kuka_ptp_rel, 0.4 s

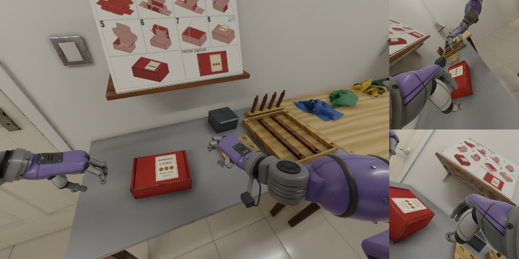R joints 54 75 -65 140 -16 -47 85, 444 -171 138, 51 16 -85, 81 25 53, 36, tips 15 21 125, 23 72 125, 6 72 126, -10 40 66. L joints 118 74 -107 114 120 -42 -51, 431 195 153, 4 -13 -99, -29 95 -14, 32, tips 14 -23 125, 24 -71 126, 6 -71 125, -10 -40 66. Torso joints 440. Base. Head -15 42. Camera 163 -21 530, 72 -19 -67, -26 -97 0

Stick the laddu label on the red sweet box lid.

R: PTP_REL {A1 0.00, A2 -0.02, A3 -0.01, A4 0.06, A5 0.00, A6 -0.07, A7 -0.03}
R: GRIP(86.5)
R: SET_thumb({thumb_x -0.1, thumb_y -22.2, thumb_z 0.2})
R: SET_index({index_x 0.5, index_y 19.8, index_z 0.2})
R: SET_middle({middle_x -0.5, middle_y 22.0, middle_z -0.3})
L: PTP_REL {A1 0.00, A2 0.06, A3 0.00, A4 0.03, A5 0.02, A6 -0.01, A7 -0.05}
L: GRIP(82.9)
L: SET_thumb({thumb_x 0.1, thumb_y 22.2, thumb_z 0.2})
L: SET_index({index_x 0.1, index_y -22.0, index_z 0.2})
L: SET_middle({middle_x 0.0, middle_y -23.0, middle_z 0.1})
